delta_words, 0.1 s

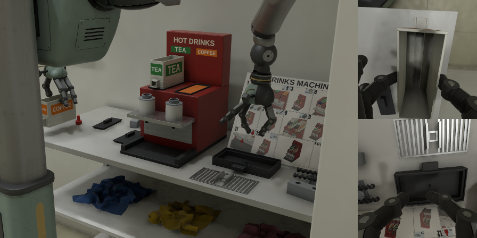R 240 427 1252, -4 100 1, -84 -3 54, 25, tips 0 -22 145, 23 103 129, 0 21 146, -23 103 129. L -470 441 1634, 0 100 0, -83 0 55, 50, tips 0 35 145, 23 -78 145, 0 -32 146, -23 -78 145. Base. Camera 576, 0 30 95, 100 -2 0

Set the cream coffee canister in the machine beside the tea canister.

R right 0 close 1t500500500i500500500m500500500r500500500 L right 38 up 44 near 18 tipaway 0 close 14t500483496i500500500m500525493r500500500 B500500500
